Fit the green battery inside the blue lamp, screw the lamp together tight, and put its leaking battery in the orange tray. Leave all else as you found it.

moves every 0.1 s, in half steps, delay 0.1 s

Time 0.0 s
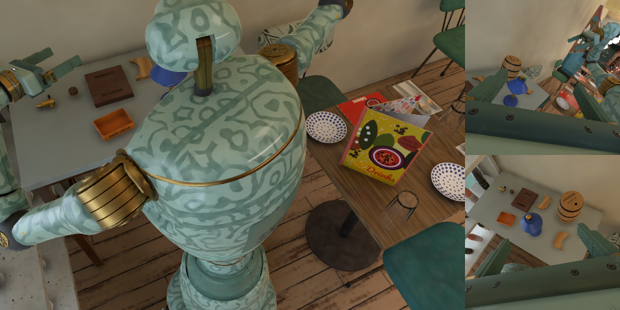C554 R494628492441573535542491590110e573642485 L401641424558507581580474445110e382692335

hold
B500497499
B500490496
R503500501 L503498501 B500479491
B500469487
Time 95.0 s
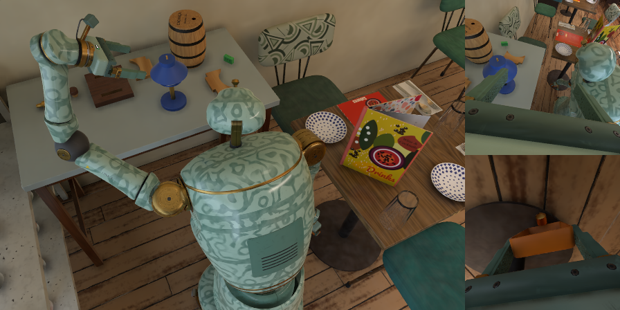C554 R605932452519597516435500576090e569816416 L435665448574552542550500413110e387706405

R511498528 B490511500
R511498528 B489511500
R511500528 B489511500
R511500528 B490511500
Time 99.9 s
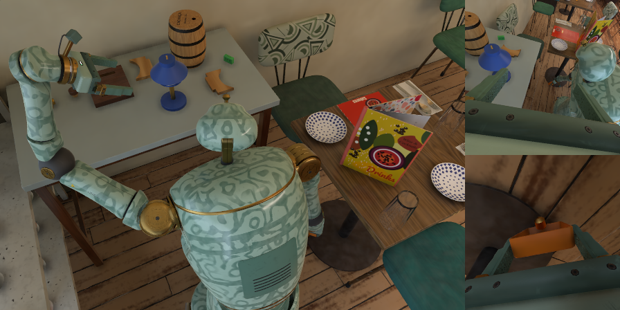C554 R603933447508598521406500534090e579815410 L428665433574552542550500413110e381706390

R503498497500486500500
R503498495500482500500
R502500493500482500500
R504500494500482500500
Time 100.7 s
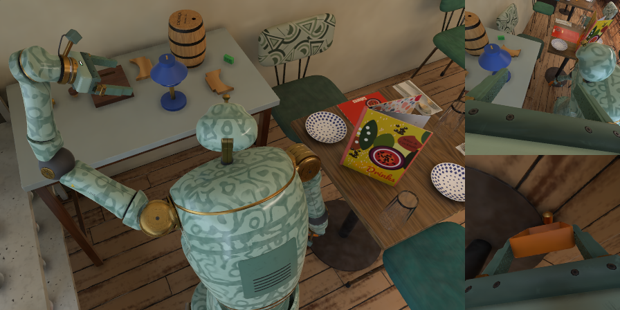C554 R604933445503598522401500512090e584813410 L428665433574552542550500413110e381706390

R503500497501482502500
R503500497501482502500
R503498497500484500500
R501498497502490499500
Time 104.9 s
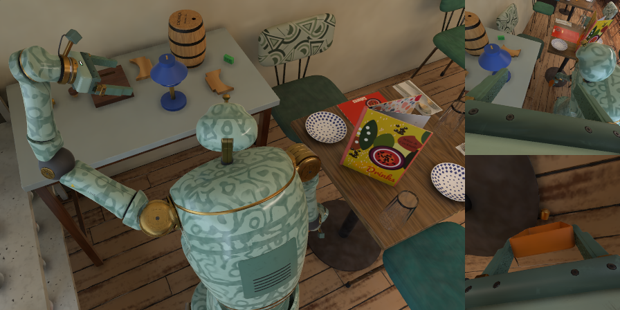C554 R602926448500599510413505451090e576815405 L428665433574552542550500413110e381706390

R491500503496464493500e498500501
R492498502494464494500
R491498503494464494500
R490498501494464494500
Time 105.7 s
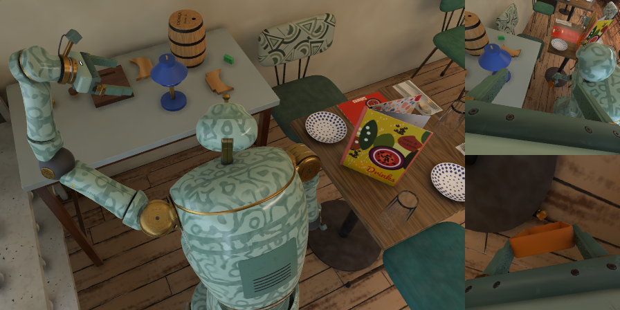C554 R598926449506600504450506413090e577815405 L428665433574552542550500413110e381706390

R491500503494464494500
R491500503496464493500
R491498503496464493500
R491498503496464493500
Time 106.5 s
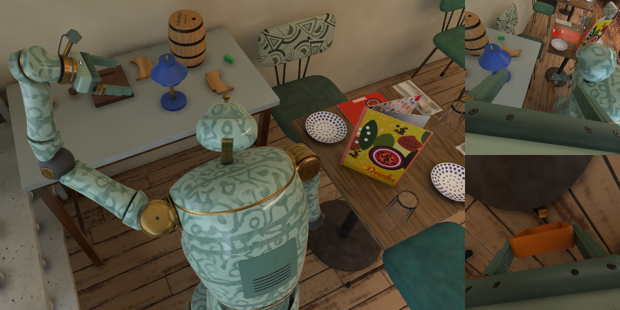C554 R595926450515599501500501400090e578814406 L428665433574552542550500413110e381706390

R496500501499492498500
hold
hold
hold
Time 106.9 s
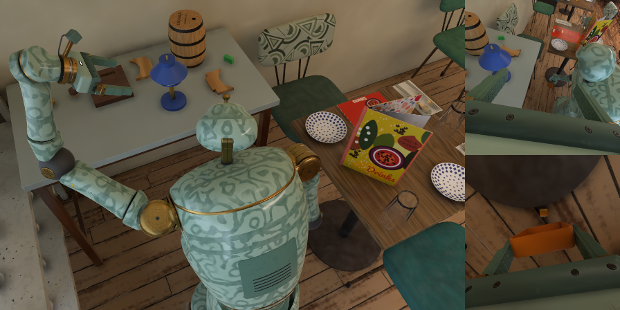C554 R594926451516599501508500400090e577815406 L428665433574552542550500413110e381706390

R501498496
R501498489 B503498501
R498498482 B506495501
R497500478500502500500 B509493502
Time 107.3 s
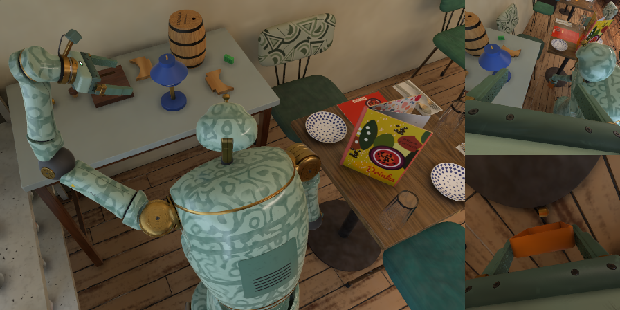C554 R594926450516599501508500400090e578815406 L428665433574552543550500413110e381706391

R498500473 B509492502
R498498475 B509492503
R499500477 B508493502
R499500484 B507495502
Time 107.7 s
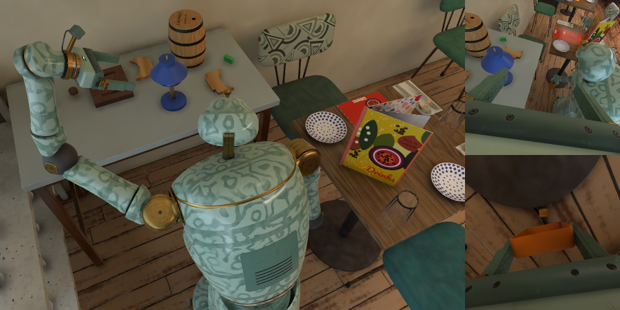C554 R595926450516599501508500400090e578814407 L429665438573552543550500414110e382706395

hold
hold
R499498498
hold
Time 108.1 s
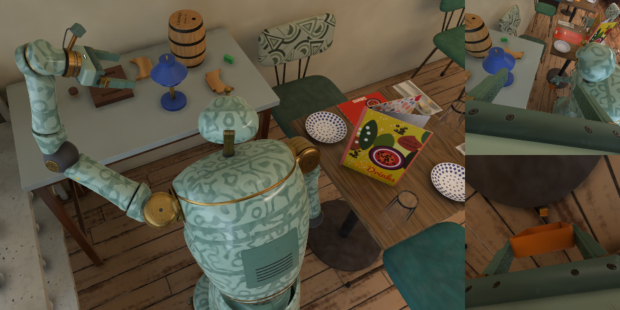C554 R594926451516599501508500400090e579814408 L429665439573552543551500414110e383706396

hold
hold
R502504499
R504508499
R504516501
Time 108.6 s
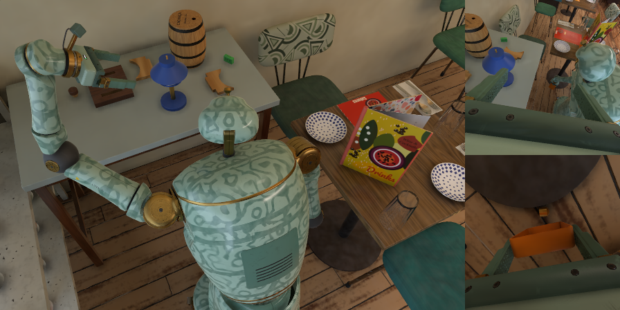C554 R594927450516599501508500400090e579814408 L429665439573552543551500414110e383706396

R506522500
R509524501
R508522499
R506516500
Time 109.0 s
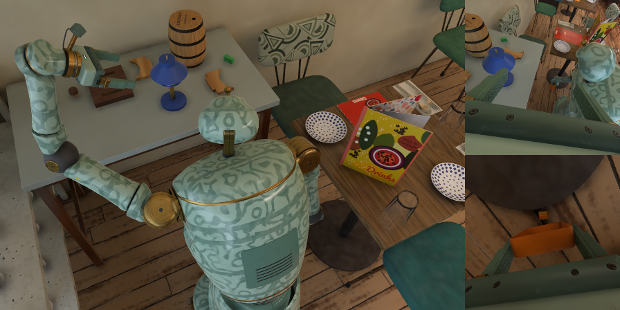C554 R596931450516599501508500400090e579815413 L429665439573552543551500414110e383706396

R504510501
hold
hold
R500500500
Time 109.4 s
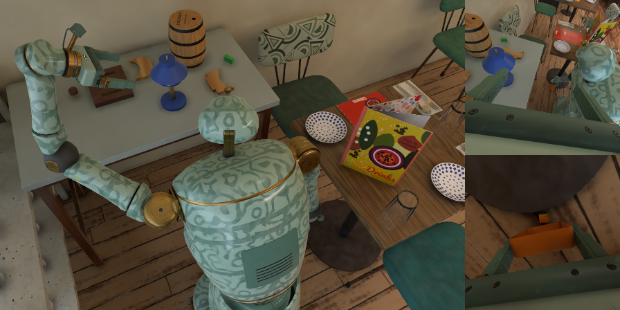C554 R597934450516599501508500400090e578815417 L429665439573552543551500414110e383706396

hold
hold
R502502499
R504504501
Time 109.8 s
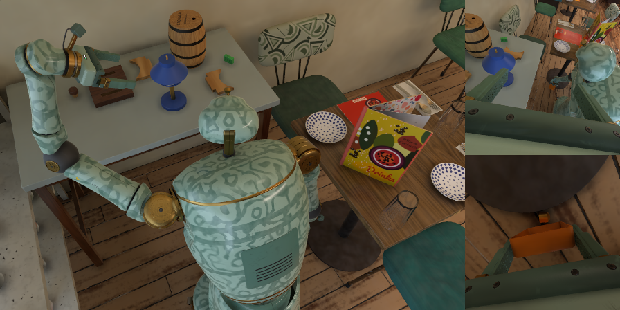C554 R597934450516599501508500400090e578815418 L429665439573552543551500414110e383706396

R504506501
R503506501
R502504499
R502502499
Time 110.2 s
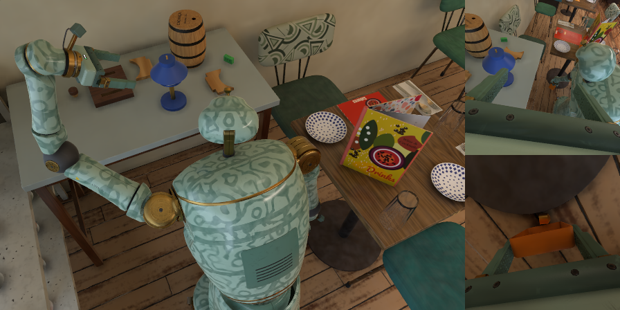C554 R597935450516599501508500400090e578816420 L429665439573552543551500414110e383706396

hold
R498500501
hold
hold
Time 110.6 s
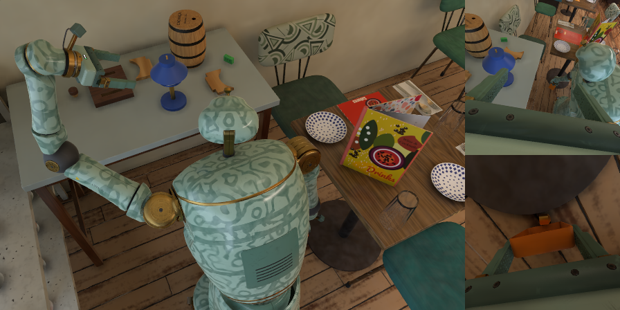C554 R598936450516599501508500400090e578816421 L429665439573552543551500414110e383706396

R500500500
R500502500
hold
hold
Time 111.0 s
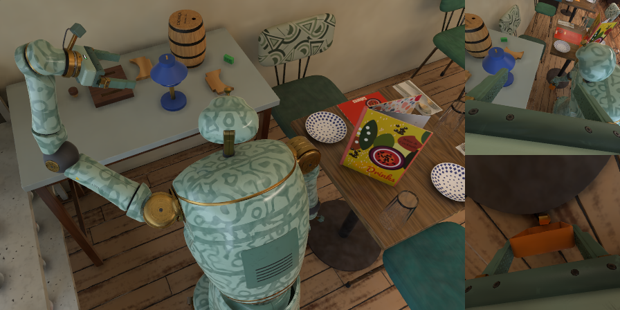C554 R597936450516599501508500400090e578816422 L429665439573552543551500414110e383706396

hold
R500500500
R500502500
hold
hold
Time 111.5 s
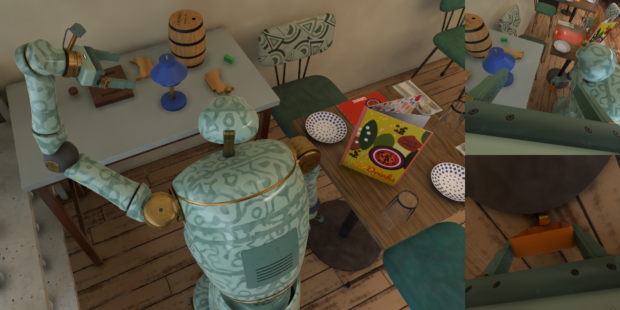C554 R597936451516599501508500400090e578816423 L429665439573552543551500414110e383706396

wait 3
R502502499
hold
R500502500
hold
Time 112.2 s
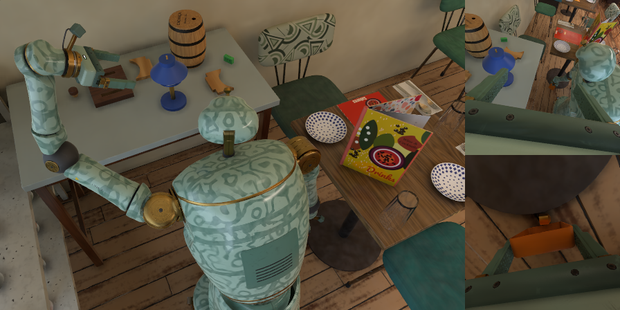C554 R597936450515599501508500400090e578816423 L429665439573552543551500414110e383706396

hold
R502500499
R503500501
R503498503
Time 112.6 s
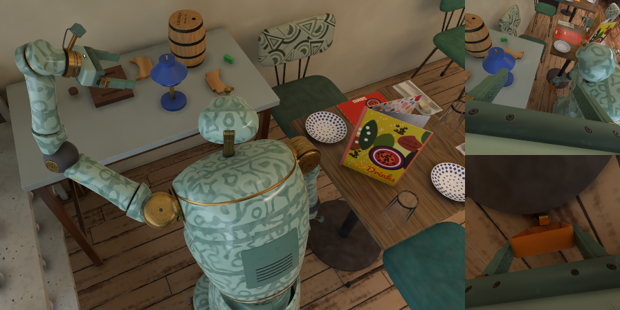C554 R597936450516599501508500400090e578816423 L429665439573552543551500414110e383706396

R504498507
R505500509
R505500509
R506500506
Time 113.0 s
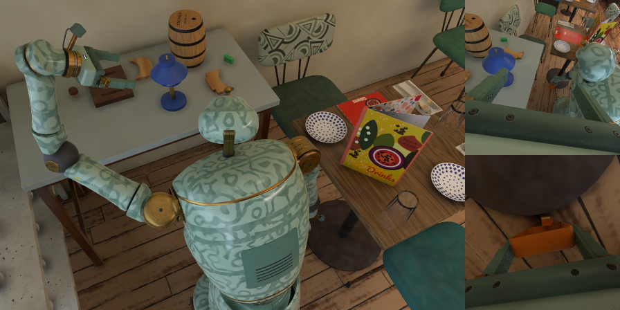C554 R598936452516599501508500400090e578816424 L429665439573552543551500414110e383706396

R506498504
R506498500
R506500500
R506500500
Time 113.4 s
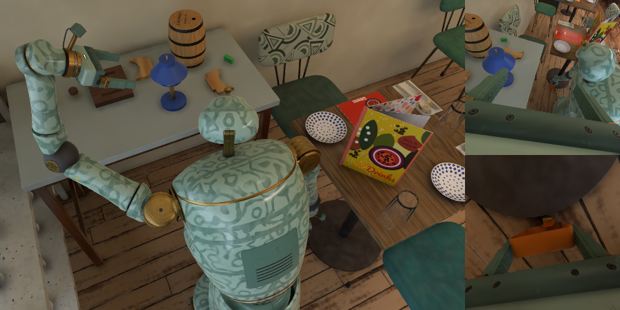C554 R600936452516599501508500400090e578816425 L429665439573552543551500414110e383706396

R506498500
R506498498
R504500499
hold
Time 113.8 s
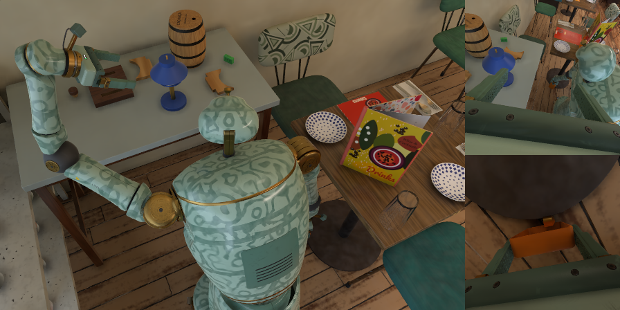C554 R601936452516599501508500400090e579815426 L429665439573552543551500414110e383706396

hold
hold
R501498497
R503498495
R502498493
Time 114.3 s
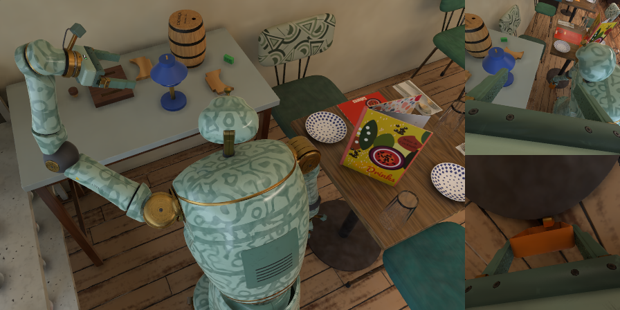C554 R601936452516599501508500400090e579815426 L429665439573552543551500414110e383706396

R504500494
R504500494
R504498494
R503498495
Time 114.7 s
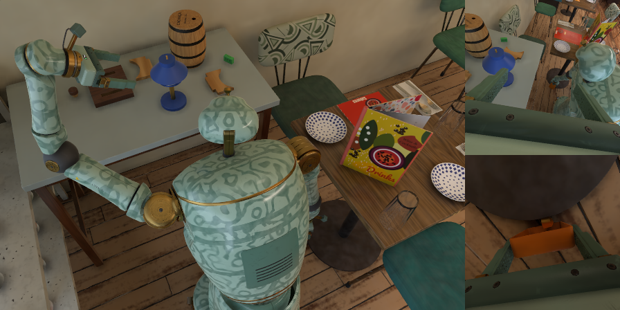C554 R601936451515599501508500400090e579815425 L429665439573552543551500414110e383706396

R503498495
R504500494
R504500492
R504498494
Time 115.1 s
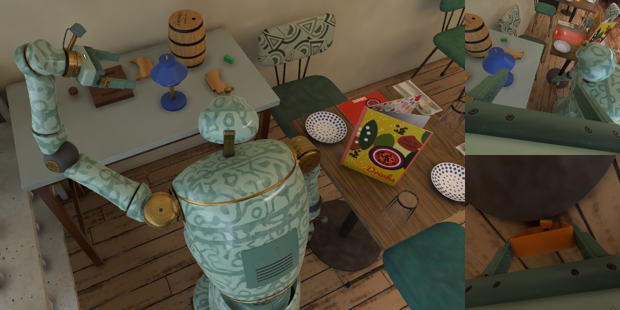C554 R602936450516599501508500400090e580815424 L429665439573552543551500414110e383706396

R502498493
R504500494
R503500495
hold
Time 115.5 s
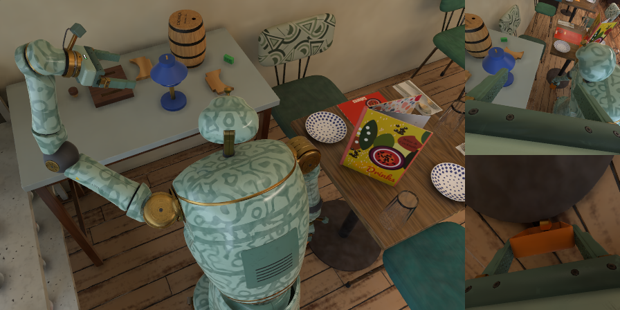C554 R602936448516599501508500400090e580815424 L429665439573552543551500414110e383706396

hold
hold
hold
R502498499501500497500
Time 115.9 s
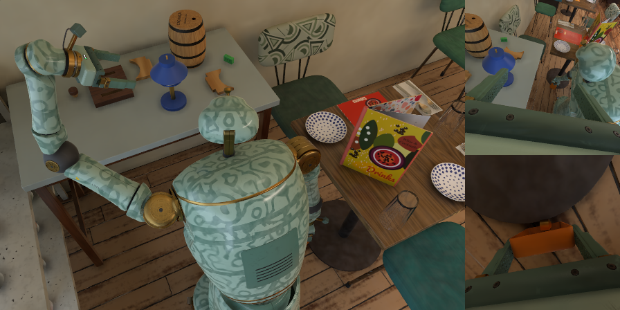C554 R603936448516599501508500400090e580815424 L429665439573552543551500414110e383706396

R503498501
R503498501501500496500
hold
R501500502501500496500
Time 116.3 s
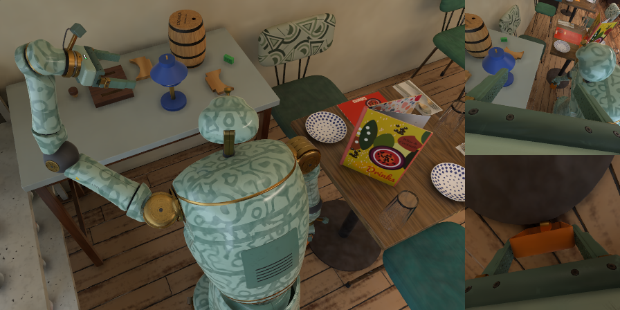C554 R603936448518598501508500400090e580815423 L429665439573552543551500414110e383706396

hold
R503500501501500496500
R503498501
R503498501501500496500
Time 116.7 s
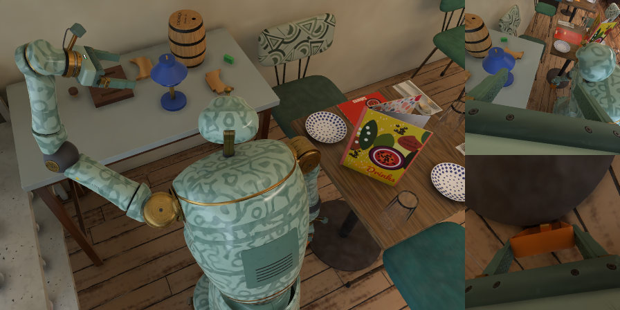C554 R603936449521598502508500400090e579815424 L429665439573552543551500414110e383706396

R503498501
R503500501499500496500
R503500501501500496500
R503498501
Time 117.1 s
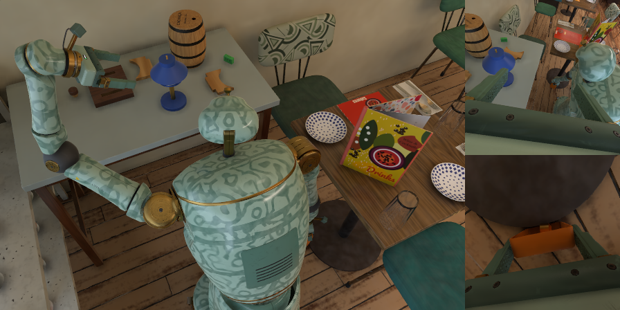C554 R604936449523597501508500400090e578816424 L429665439573552543551500414110e383706396

hold
hold
R500500500
hold
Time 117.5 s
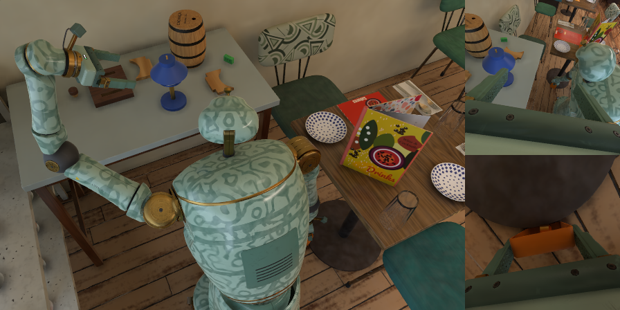C554 R604936449524597502508500400090e578816424 L429665439573552543551500414110e383706396

hold
hold
hold
Re509498503
hold
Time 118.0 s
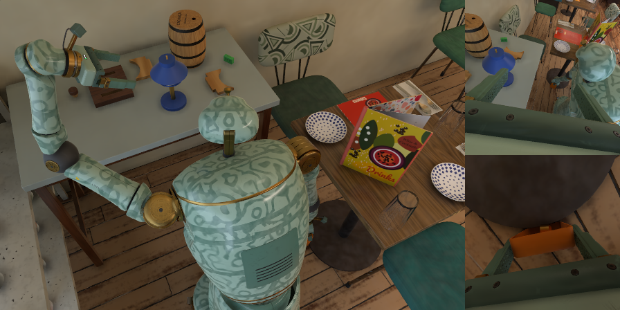C554 R604936449524597502508500400090e578816424 L429665439573552543551500414110e383706396

Re516496505
R497498499499500498500
R495498497499500492500
R488498496500500487500e487504494
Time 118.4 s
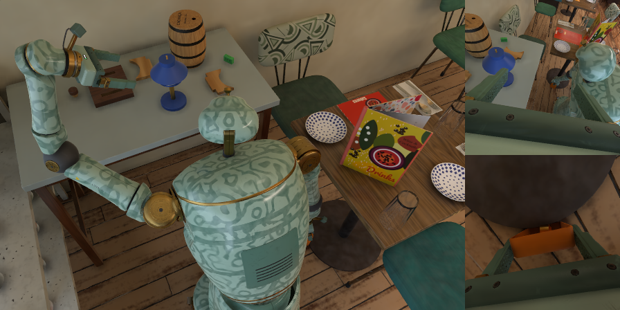C554 R604936449525597502508500400090e580815425 L429665439573552543551500414110e383706396

R484496497503500482500
R484494497502500480500
R482494497502500480500
R485494499502500480500
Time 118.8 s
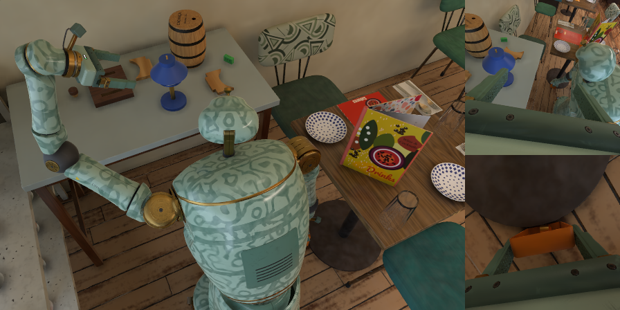C554 R601936448537593502507499400090e576816423 L429665439573552543551500414110e383706396

R484490497502500480500
R484486495502500480500
R482484495503500482500
R479480494502500480500
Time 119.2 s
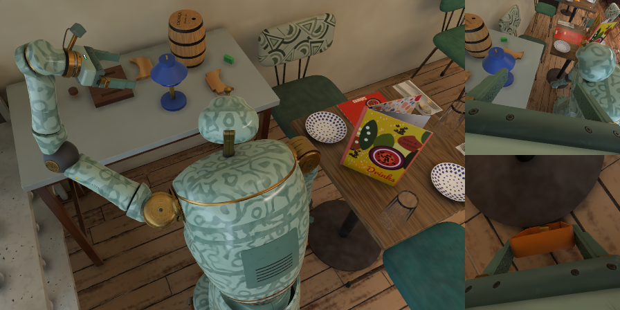C554 R597934447550586503507500400090e570817423 L429665439573552543551500414110e383706396

R479472492503500478500
R475464489503500476500
R475458489503500476500
R473458490503500476500
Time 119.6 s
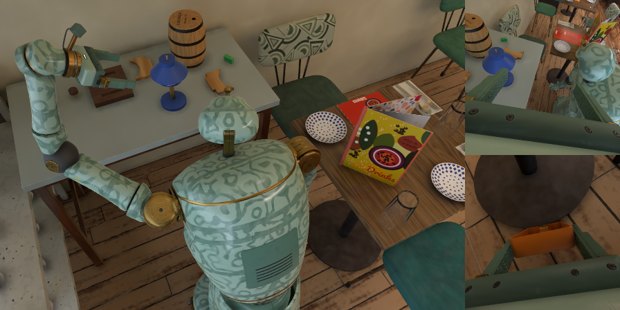C554 R593927446563577504507500400090e565818418 L429665439573552543551500414110e383706396

R475458487503500476500
R473458488503500476500
R475462489501500479500
R480470490503500482500
